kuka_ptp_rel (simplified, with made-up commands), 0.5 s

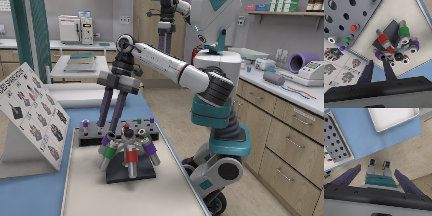R joints 146 1 -96 78 -34 98 -102, 299 57 281, 0 0 -100, 0 -100 0, 128. L joints 37 104 -17 106 84 -103 -94, 341 594 143, 13 36 -92, -98 20 -6, 34. Torso joints 261. Base. Camera 13 1221 486, 22 -90 -37, -96 -26 6

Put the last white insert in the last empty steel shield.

R: PTP_REL {A1 0.01, A2 0.02, A3 0.00, A4 0.07, A5 0.00, A6 -0.04, A7 0.03}
L: PTP_REL {A1 -32.32, A2 3.41, A3 27.30, A4 -6.49, A5 6.99, A6 2.37, A7 13.08}
